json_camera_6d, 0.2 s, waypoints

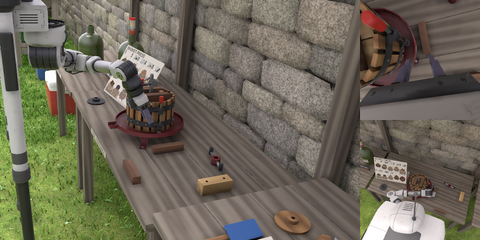R -132 -9 1614, 32 79 53, 42 38 -82, 46. Base. Camera 794, 7 -92 -40
{"arm": {"position": [-0.132, -0.009, 1.614], "rotation": [0.851, -0.481, 0.210, 0.419, 0.382, -0.824], "gripper": 0.046}, "base": [0.000, 0.000, 0.000]}

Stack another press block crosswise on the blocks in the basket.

{"arm": {"position": [-0.119, 0.039, 1.619], "rotation": [0.849, -0.485, 0.208, 0.418, 0.380, -0.825], "gripper": 0.046}, "base": [0.000, 0.000, 0.000]}
